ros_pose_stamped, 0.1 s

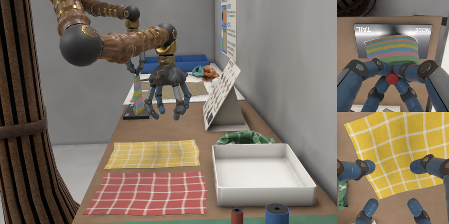R 420 -330 160, 0 0 -100, -17 99 0, 85, tips 0 -52 179, 51 0 179, 0 52 179, -52 0 179. L 454 316 232, 0 0 -100, -44 90 0, 14, tips 0 15 179, 17 0 178, 1 -18 179, -17 -1 178. Base. Camera 3 -1629 522, 29 92 -26, 95 -31 -4
right_pose: {position: {x: 0.4199, y: -0.3303, z: 0.1595}, orientation: {x: -0.086, y: 0.996, z: -0.002, w: 0.002}}
right_gripper: {position: 0.0848}
right_thumb: {thumb_x: 0.0000, thumb_y: -0.0522, thumb_z: 0.1787}
right_index: {index_x: 0.0515, index_y: -0.0005, index_z: 0.1785}
right_middle: {middle_x: 0.0002, middle_y: 0.0522, middle_z: 0.1788}
right_ring: {ring_x: -0.0521, ring_y: 0.0003, ring_z: 0.1786}
left_pose: {position: {x: 0.4539, y: 0.3157, z: 0.2315}, orientation: {x: 0.224, y: -0.975, z: 0.001, w: 0.001}}
left_gripper: {position: 0.0137}
left_thumb: {thumb_x: 0.0000, thumb_y: 0.0150, thumb_z: 0.1786}
left_index: {index_x: 0.0167, index_y: -0.0001, index_z: 0.1782}
left_middle: {middle_x: 0.0007, middle_y: -0.0183, middle_z: 0.1790}
left_ring: {ring_x: -0.0168, ring_y: -0.0009, ring_z: 0.1781}
base: {forward: 0.0000, left: 0.0000, turn_left: 0.000}

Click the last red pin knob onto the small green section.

right_pose: {position: {x: 0.4198, y: -0.3304, z: 0.1595}, orientation: {x: -0.086, y: 0.996, z: -0.002, w: 0.002}}
right_gripper: {position: 0.0847}
right_thumb: {thumb_x: 0.0000, thumb_y: -0.0521, thumb_z: 0.1787}
right_index: {index_x: 0.0517, index_y: -0.0004, index_z: 0.1786}
right_middle: {middle_x: 0.0003, middle_y: 0.0523, middle_z: 0.1787}
right_ring: {ring_x: -0.0524, ring_y: 0.0008, ring_z: 0.1787}
left_pose: {position: {x: 0.4539, y: 0.3156, z: 0.2288}, orientation: {x: 0.224, y: -0.975, z: 0.001, w: 0.001}}
left_gripper: {position: 0.0000}
left_thumb: {thumb_x: -0.0010, thumb_y: -0.0080, thumb_z: 0.1636}
left_index: {index_x: -0.0152, index_y: 0.0012, index_z: 0.1562}
left_middle: {middle_x: 0.0023, middle_y: 0.0167, middle_z: 0.1550}
left_ring: {ring_x: 0.0153, ring_y: -0.0023, ring_z: 0.1551}
